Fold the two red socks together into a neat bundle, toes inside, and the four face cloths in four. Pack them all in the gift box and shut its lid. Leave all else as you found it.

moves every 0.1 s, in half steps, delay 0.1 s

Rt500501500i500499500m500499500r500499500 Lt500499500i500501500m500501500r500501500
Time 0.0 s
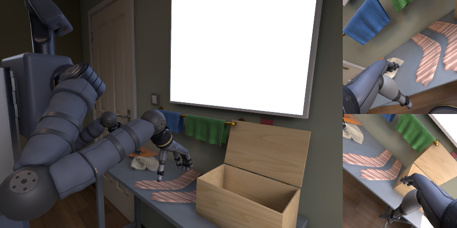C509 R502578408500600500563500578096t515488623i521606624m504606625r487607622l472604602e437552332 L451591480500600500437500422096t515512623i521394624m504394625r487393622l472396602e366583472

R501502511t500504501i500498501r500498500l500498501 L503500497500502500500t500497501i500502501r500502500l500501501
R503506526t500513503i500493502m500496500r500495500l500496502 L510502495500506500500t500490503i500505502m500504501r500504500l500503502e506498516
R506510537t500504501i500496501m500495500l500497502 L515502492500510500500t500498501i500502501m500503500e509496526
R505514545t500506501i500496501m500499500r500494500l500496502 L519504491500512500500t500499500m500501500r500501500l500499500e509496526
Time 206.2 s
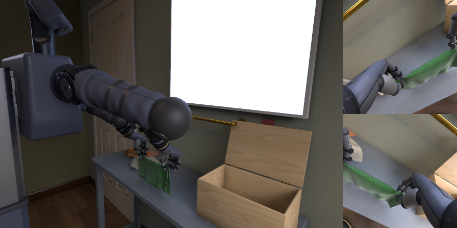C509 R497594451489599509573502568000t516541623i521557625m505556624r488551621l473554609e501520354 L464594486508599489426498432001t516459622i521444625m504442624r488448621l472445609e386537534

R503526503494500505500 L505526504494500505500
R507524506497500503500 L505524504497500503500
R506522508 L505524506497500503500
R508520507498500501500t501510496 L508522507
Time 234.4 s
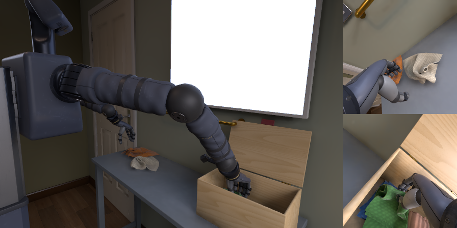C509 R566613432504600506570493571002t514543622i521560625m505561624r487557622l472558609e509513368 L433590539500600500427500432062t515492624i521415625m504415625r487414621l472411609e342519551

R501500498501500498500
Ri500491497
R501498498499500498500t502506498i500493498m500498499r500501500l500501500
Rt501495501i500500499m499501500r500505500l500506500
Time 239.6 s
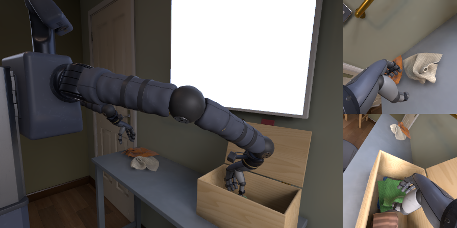C509 R562601419503600494461507592040t515519624i521575626m504575625r488575622l472577610e511515372 L433590539500600500427500432062t515492624i521415625m504415625r487414621l472411609e342519551

R500516492498476499500
R500516492498476499500
R500516492496478499500
R500516494497480497500
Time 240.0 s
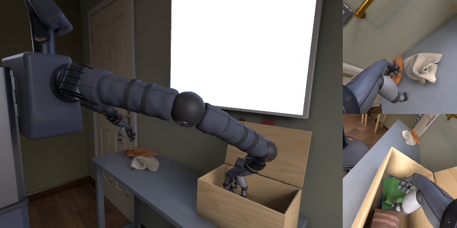C509 R562605417505600493445508583040t515519624i521575626m504575625r488575622l472577610e512518378 L433590539500600500427500432062t515492624i521415625m504415625r487414621l472411609e342519551

R500514494499482498500
R498512493498484499500
R500512494498484499500
R500512494500486500500
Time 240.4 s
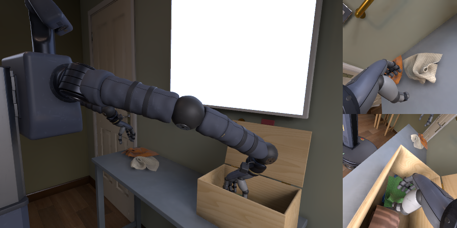C509 R562608416507600493434510574040t515519624i521575626m504575625r488575622l472577610e512521383 L433590539500600500427500432062t515492624i521415625m504415625r487414621l472411609e342519551

R499510496500488500500
hold
hold
hold
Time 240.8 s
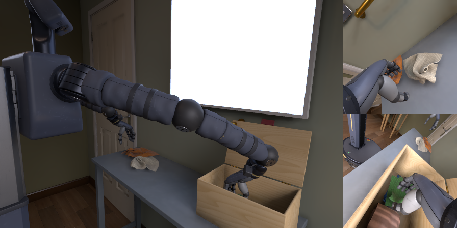C509 R562610415507599493429510570040t515519624i521575626m504575625r488575622l472577610e512524386 L433590539500600500427500432062t515492624i521415625m504415625r487414621l472411609e342519551

R500500500
hold
R500504500
R500508500
R500510500
R500510500
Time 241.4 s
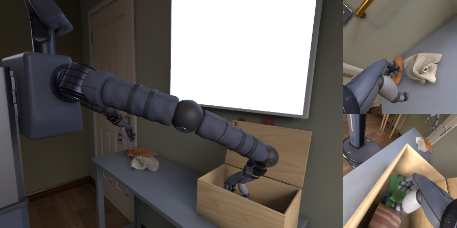C509 R562611415507599493429510570040t515519624i521575626m504575625r488575622l472577610e512525387 L433590539500600500427500432062t515492624i521415625m504415625r487414621l472411609e342519551

R500512500
R500514500
R500514500498498499500
R500514500
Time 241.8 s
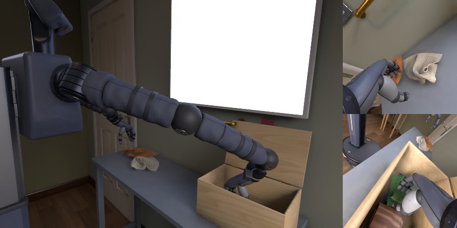C509 R562614415507599493429510570040t515519624i521575626m504575625r488575622l472577610e512527390 L433590539500600500427500432062t515492624i521415625m504415625r487414621l472411609e342519551

R501514498
R500512500
R500510500
R500508500i500499500r500498500l500498500
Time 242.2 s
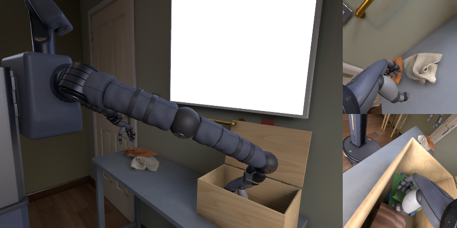C509 R562617415508599492428511569040t515519624i521575626m504575625r488575622l472577610e511531394 L433590539500600500427500432062t515492624i521415625m504415625r487414621l472411609e342519551

R500504500t500505499i500496499m500499499r500494500l500494500
R497502503t501511498i500494499m500497499
Rt501515497i500492498m500496499r500496500
R498500501i500494499m500496500r500498500l500498500
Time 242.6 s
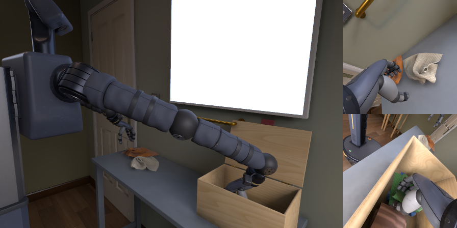C509 R562618415508599492428511569033t515524624i521571625m504573624r488570622l472572610e510532395 L433590539500600500427500432062t515492624i521415625m504415625r487414621l472411609e342519551

R497500503t500508499i500495500m500496500r500497500l500497500
R497500503t500505499i500496500m500497500r500497500l500496500
R498500501t500504500i500496500m500496500r500496500l500496500
R497500503t500504499i500496499m500496500r500496500l500496500
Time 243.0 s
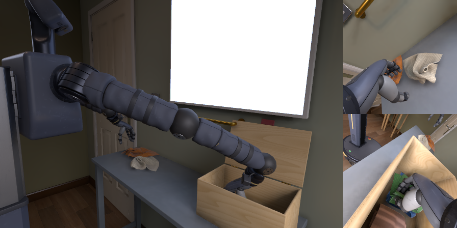C509 R562618416508599492428511569014t516537621i521563624m504568624r488566622l472568610e511531393 L433590539500600500427500432062t515492624i521415625m504415625r487414621l472411609e342519551

R497498503t500504499i500496499r500496500l501496500
R495500503t500504499i500496499m500497499r500497500
Rm500497500r500497500l500497500
R498500501
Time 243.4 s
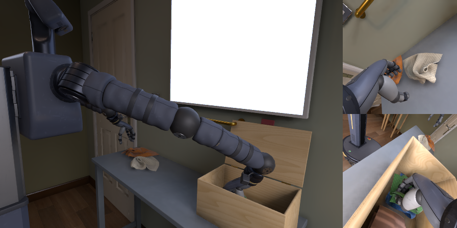C509 R561618416508599492428511569007t516540621i521559623m504564624r488562622l473564610e511530392 L433590539500600500427500432062t515492624i521415625m504415625r487414621l472411609e342519551

R497498503t500503500i500498500r500498500
R497498503i500497500m500498500r500498500l500498500
R497500503t500504499
R497500503i499496499m500497499r500498500l500498500
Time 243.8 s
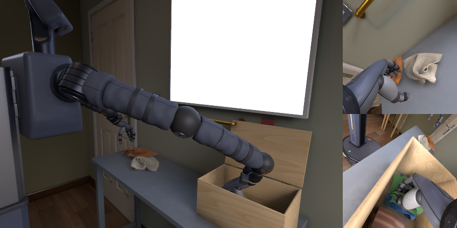C509 R560618417508599492428511569005t516541621i521559624m504562624r488560622l472562610e511530391 L433590539500600500427500432062t515492624i521415625m504415625r487414621l472411609e342519551

Rt500505498i499495499r500498500l500498500
Rr500498500
hold
Rm500498500
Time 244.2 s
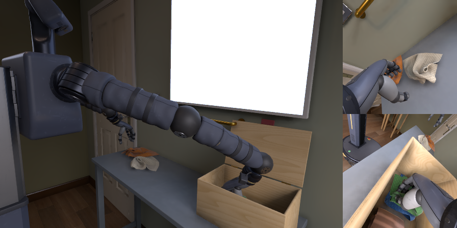C509 R560618417508599492428511569003t516541622i520558624m504560624r487558622l472559610e511529390 L433590539500600500427500432062t515492624i521415625m504415625r487414621l472411609e342519551

Rt501506498r500499500l500499500
hold
Ri500495499r500498500
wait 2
Rt500502500i500498499m501500500r500502500l500502500
R502498499t499494502i500504500m500504501r500507500l500506500
R503494497502502501500t499489502i500507500m500506501r500508499l500507500
R503494497t499488502i500507501r500508499l501507500
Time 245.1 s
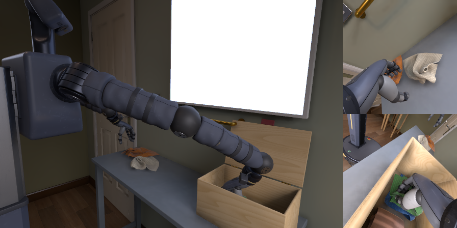C509 R560618417508599492428511569005t516539623i521558625m504560624r487558622l472560610e511529391 L433590539500600500427500432062t515492624i521415625m504415625r487414621l472411609e342519551

R501494496500500500500t500493501l501505500
R501494498m500501500r500502500
R501494498
hold
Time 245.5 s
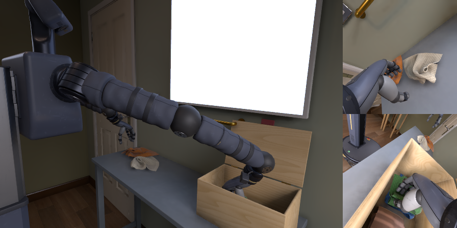C509 R561616417507599493429510569021t515528624i521565626m504565625r487566621l473567610e511529390 L433590539500600500427500432062t515492624i521415625m504415625r487414621l472411609e342519551

hold
Rt500504500i500496500m500496500r500497500l500496500
Rt500505499i500497499m500499500r500494500l500494500
R500500500t500504500i500497500m500497500r500498500l500497500
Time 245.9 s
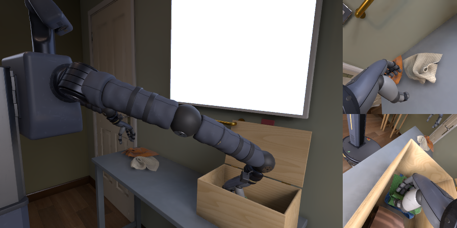C509 R561616416507599493429510569018t515530624i521563626m504563625r487564621l473566610e511528389 L433590539500600500427500432062t515492624i521415625m504415625r487414621l472411609e342519551

Rt500504499i500498499m500499499r500494500l500495500
Rt501508498i500496499m500498499
Rt500501500i500499500r500496500
Rt500504499i500498500m500499500
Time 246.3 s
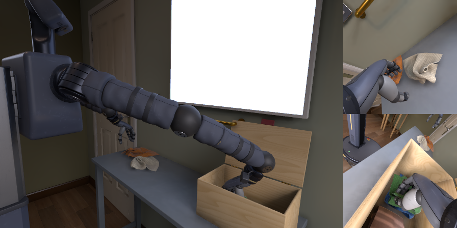C509 R561616416507599493429510570008t516537623i521559624m504561624r487558621l473560610e511528389 L433590539500600500427500432062t515492624i521415625m504415625r487414621l472411609e342519551

Rt500507498i500496499m500498500r500499500l500499500
Rt501510496i500494498m500497499
Rt501508497r500498500l500498500
Rm500497499
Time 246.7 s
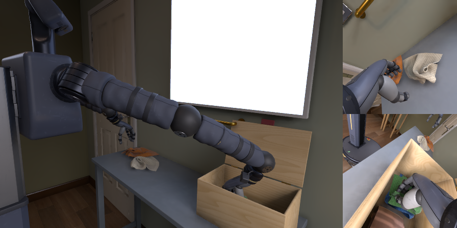C509 R561616416507599493429510569002t516541622i521558624m504559624r487556621l473558610e511528389 L433590539500600500427500432062t515492624i521415625m504415625r487414621l472411609e342519551

Rm500498500
Ri500495499
hold
Rt500506498
Rm500498499r500499500l500499500
Rt500507498
Ri499495498
hold
Ri500494498
R501498498
R501498496500498500500
R501496496500496500500r500499500
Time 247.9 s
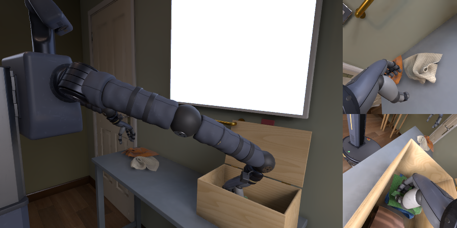C509 R561616416507599493429510569001t516541622i521558625m504558624r487555621l472556610e511528389 L433590539500600500427500432062t515492624i521415625m504415625r487414621l472411609e342519551

R501496496500494500500t500507498
R502496492502494501500
R502498492501494502500m501498500l500499500
R502498492499494502500
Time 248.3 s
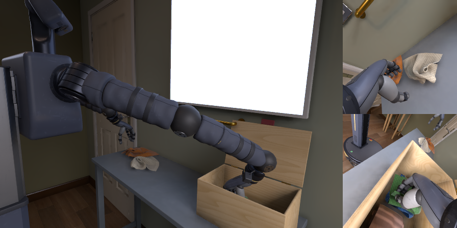C509 R561615415508600494426510567001t516542622i521558625m504558624r487554622l472556610e511529391 L433590539500600500427500432062t515492624i521415625m504415625r487414621l472411609e342519551

R502498492500494500500i499493498m500497500
R503500490500492500500t500508497m500497499r500499500
R501500490499494502500m500497499l500499500e490532553
R499500496499496502500i500492498m500497499e490528549
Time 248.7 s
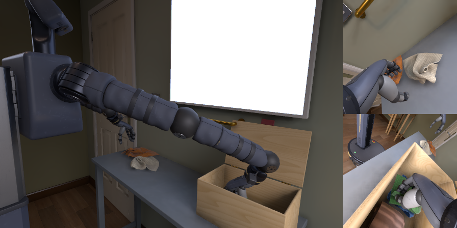C509 R562615413507600495423509563001t516541623i521558625m504557625r487554622l472555610e511532396 L433590539500600500427500432062t515492624i521415625m504415625r487414621l472411609e342519551

Rr500499500e492514529
R500498500500500500500
Rt500510497m500497499r500499500l500499500
R499500498
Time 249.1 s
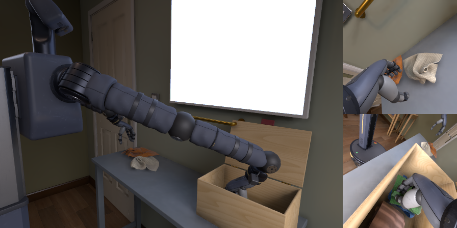C509 R562615413506600495422508562001t516541623i521557626m504557625r487553622l472555610e509536403 L433590539500600500427500432062t515492624i521415625m504415625r487414621l472411609e342519551

Ri499492497r500499500
Rm500496499
Rt500510496r500499500l500499500
hold
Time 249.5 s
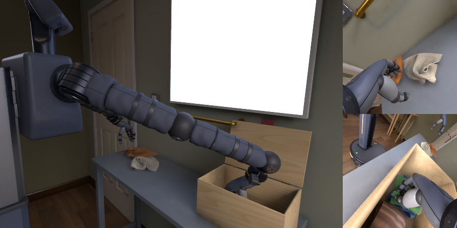C509 R562615413506600495422508562001t516541623i521557626m504557625r487552622l472554610e509536403 L433590539500600500427500432062t515492624i521415625m504415625r487414621l472411609e342519551

Rr500499500
Rt500508497i500492497r501500500l500501500e502494486
R501500498t499502499i500496498m501499499r500503500l500504500e508486467
R501500498502502501500t499494501i500502500m500504500r500508500l500507500e504484466
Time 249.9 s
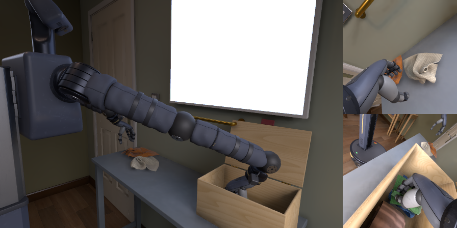C509 R562615412506600495422508562001t516541623i521557626m504556625r488552622l472553610e509535402 L433590539500600500427500432062t515492624i521415625m504415625r487414621l472411609e342519551

R501498498i500501500m500502500r500507500e500490477
R498498499500504500500t499487501i500509500m500509500r500511500l500507500e505492483
R498500499500506500500t500496501i500503500m500502500r500503500l500504500e505494485
R500496500502506501500t500491500i500509500m500509500r500509500l500510500
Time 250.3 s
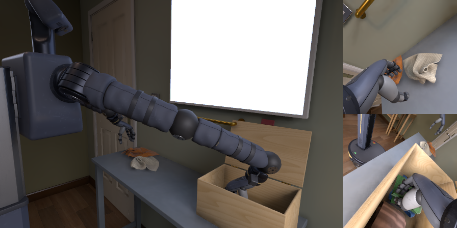C509 R562615412506600495424508564017t515531624i521563625m504563625r488563622l472562610e511532395 L433590539500600500427500432062t515492624i521415625m504415625r487414621l472411609e342519551

R500490500502506501500t500499500i500501500m500501500r500502500l500504500
R502482501502510501500t500491500i500509500m500509500r500510500l501509500
R499476502501512502500t500499500i500501500m500501500r500501500l500502500
R498472506503516503500t500491500i500509500m500509500r500508500l500509500
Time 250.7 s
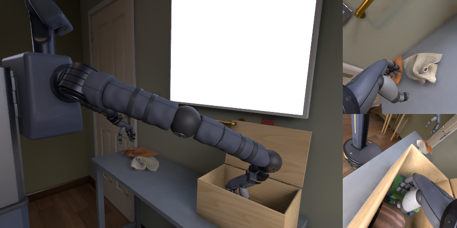C509 R562612412505600496428506569027t515526624i521568625m504568625r487569622l472570610e511529390 L433590539500600500427500432062t515492624i521415625m504415625r487414621l472411609e342519551

R498468508503520503500t500499500i500501500m500501500r500500499l500501499
R497464510505524504500t500492500i500507500m500507500r500507500l500507499
R496462513505526504500t500499500i500501500m500501500r500501500l500501500
R496460513505528504500t500494500i500506500m500506500r500506500l500506500
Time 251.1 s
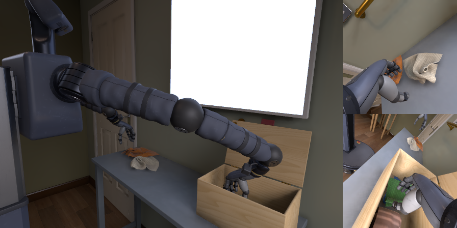C509 R561605414502600498439503580038t515520624i521574625m504574625r487574622l472576609e511523380 L433590539500600500427500432062t515492624i521415625m504415625r487414621l472411609e342519551

R495460515504530501500t500499500i500501500m500501500r500501500l500501500
R494464515502528501500t500495500i500504500m500504500r500505500l500505500
R492468512502526501500t500499500i500501500m500501500r500501500l500501500
R494472513502526501500t500497500i500503500m500503500r500503500l500503500
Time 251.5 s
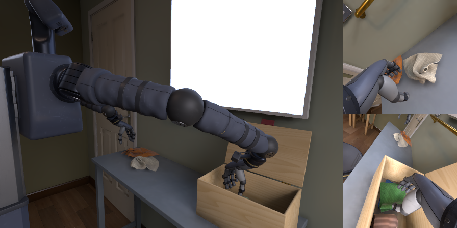C509 R560597418500600499458501591045t515517624i521577626m504577625r487578622l472580609e509516369 L433590539500600500427500432062t515492624i521415625m504415625r487414621l472411609e342519551

R495474511502526501500t500499500i500501500m500501500r500501500l500501500
R495476511500524500500t500497500i500502500m500502500r500502500l500503500
R495478511500522500500t500499500l500501500
R495482509502520501500t500498500r500502500l501501500
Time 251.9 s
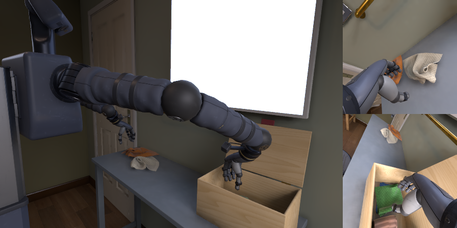C509 R559591420500600500476500597049t515514624i521579625m504579625r487580622l472582609e507511362 L433590539500600500427500432062t515492624i521415625m504415625r487414621l472411609e342519551

R494486507502516501500r500501500
R496490505500510500500
hold
hold
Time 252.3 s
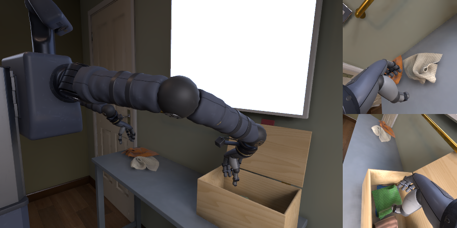C509 R558588422500600500487500599051t515513624i521580625m504580625r487581622l473583609e505509358 L433590539500600500427500432062t515492624i521415625m504415625r487414621l472411609e342519551

R496494501500502500500 L501500504l500501500
R491488502500504500500t500501500r500499500 L500500508l500500499
R489482503500504500500 L499500510
R486480504500506500500t501502500i499499500m500499500l500499500 L499500512500502500500t500499500i500501500r500501500l500501500
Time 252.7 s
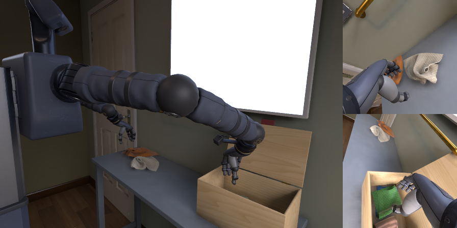C509 R557587422500600500488500599051t515514624i521580625m504580625r487580622l473583609e504508357 L433590540500600500427500432062t515492624i521415625m504415625r487414621l472412609e342519551

R483480508500508500500t500501500 L500500513l500501500
R483480509500508500500r500499500l500499500 L500500513
R482480511500508500500 L500500515m500501500
R480480511500510500500t500501500l500499500 L500500515t500499500i500501500
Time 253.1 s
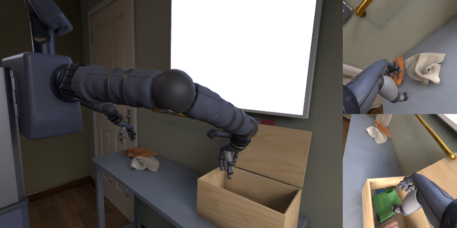C509 R553582424500600500494500600049t515515624i521579625m504579625r487579622l473582609e502506353 L433590543500600500426499432061t515491624i521415625m504415625r487415621l472413609e341518551

R477482514500512500500m500499500 L502500515500502500500t500495500i500503500
R474484517500512500500r500499500 L502500515t500499500i500501500r500501500l500501500
R471488521500514500500i500499500 L499500516m500501500
R470492523500516500500l500499500 L501500517t500501500r500501500
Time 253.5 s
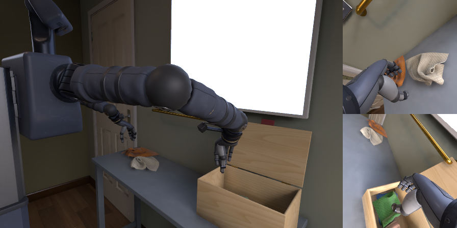C509 R548579427501600500503500600048t515515624i521579625m504578625r487579622l473581609e500504349 L433590546499600500426499433057t515489624i521417625m504416625r487416621l472414609e340518551

R467498526500516500500t500501500 L501500517500502500500
R464500529500518500500 L501500519t500499500i500501500r500501500l500501500
R460502536500522500500 L501500519m500501500
R455502541500524500500t500501500i500499500m500499500r500499500 L501500517501502498500r500502500
